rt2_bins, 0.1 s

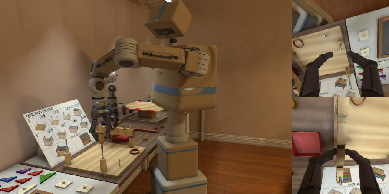R 331 -180 120, 3 10 -99, 61 79 9, 13, tips 0 -14 145, 0 15 145. L 419 131 181, -1 4 -100, 76 65 1, 37, tips 0 27 146, 0 -27 146. Base. Camera 480 1178 548, -25 -95 -18, -97 26 -3

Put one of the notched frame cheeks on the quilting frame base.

0 128 128 126 128 128 128 255 128 128 128 128 128 128 128 128 128 128 128 128 179 128 128 128 128 128 128 128 128 128
